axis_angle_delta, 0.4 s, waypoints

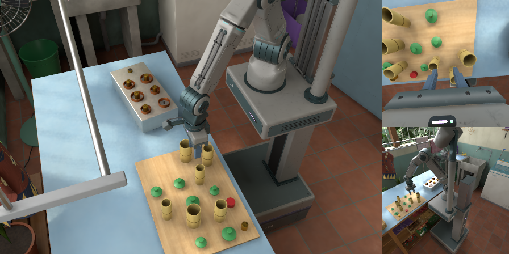R 438 231 948, -1 0 -100, 0 -100 0, 39. Base. Camera 712 947 1896, -23 -63 -74, -94 34 0

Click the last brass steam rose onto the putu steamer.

position: -4.5 14.5 -1.8; rotation: -0.67 -0.07 0.74 0.1
base: 0.0 0.0 0.0
